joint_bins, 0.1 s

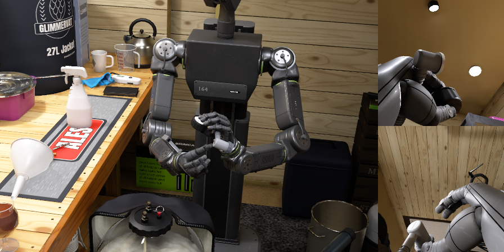R joints 35 1 -24 73 145 -16 1, 666 19 1102, 16 74 66, 98 -7 -17, 45, tips 13 11 105, 19 68 106, 5 68 105, -8 34 56, -18 33 50. L joints 45 15 -46 76 -147 -45 -152, 616 -7 1168, 51 -79 33, 4 -37 -93, 15, tips 13 -24 104, 17 -50 106, 4 -52 105, -11 -50 101, -23 -47 92. Torso joints 722. Camera 1878 141 1762, -89 -13 -43, -16 99 3

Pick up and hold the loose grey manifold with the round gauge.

128 128 128 127 128 127 128 139 128 128 128 128 128 128 128 128 128 128 128 128 128 128 128 128 128 128 127 128 127 128 2 128 128 128 128 128 128 128 128 128 128 128 128 128 128 128 135
